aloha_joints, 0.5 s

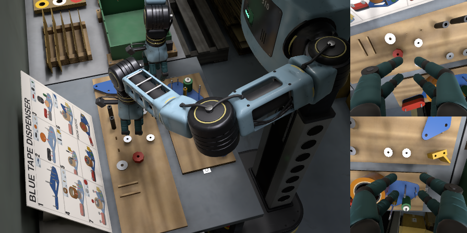R joints 100 47 -125 127 -107 63 -10, 366 -160 126, 8 0 -100, 5 -100 0, 39, tips 19 -28 131, 19 27 131, -19 26 131, -19 -27 131. L joints 83 20 -101 86 -96 76 -37, 473 38 131, 0 0 -100, -26 -97 0, 19, tips 19 17 131, 19 -18 131, -19 -18 131, -19 17 131. Torso joints 831. Base. Camera 525 728 1063, -15 -59 -79, -97 26 -1
[1.441, 0.341, -1.767, 1.506, -1.681, 1.321, -0.641, 0.17, 0.019, 0.017, 0.131, 0.019, -0.018, 0.131, -0.019, -0.018, 0.131, -0.019, 0.017, 0.131, 1.743, 0.820, -2.190, 2.214, -1.873, 1.096, -0.173, 0.35, 0.019, -0.028, 0.131, 0.019, 0.027, 0.131, -0.019, 0.026, 0.131, -0.019, -0.027, 0.131, 0.831, 0.000, 0.000, 0.000]

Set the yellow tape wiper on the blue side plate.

[1.440, 0.340, -1.768, 1.505, -1.682, 1.321, -0.642, 0.17, 0.019, 0.017, 0.131, 0.019, -0.018, 0.131, -0.019, -0.018, 0.131, -0.019, 0.018, 0.131, 1.657, 0.796, -2.151, 1.768, -1.454, 1.248, -0.950, 0.40, 0.019, -0.030, 0.131, 0.019, 0.031, 0.132, -0.019, 0.031, 0.131, -0.019, -0.030, 0.131, 0.832, 0.000, 0.000, 0.000]
